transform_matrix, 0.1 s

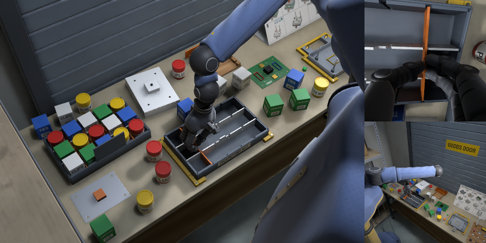R 517 -287 59, 6 10 -99, 39 91 11, 0, tips 0 -11 176, 15 11 178, -15 11 178. Base. Camera 125 452 1268, 32 -52 -79, -85 -52 0
matrix: -0.919 0.390 0.057 0.517 0.394 0.914 0.100 -0.287 -0.013 0.115 -0.993 0.059; gripper: 0.000; thumb: 0.000 -0.011 0.176; index: 0.015 0.011 0.178; middle: -0.015 0.011 0.178
base: 0.000 0.000 0.000

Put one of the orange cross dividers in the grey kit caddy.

matrix: -0.919 0.390 0.056 0.517 0.394 0.914 0.100 -0.287 -0.013 0.114 -0.993 0.058; gripper: 0.003; thumb: 0.000 -0.012 0.176; index: 0.015 0.012 0.177; middle: -0.015 0.012 0.178
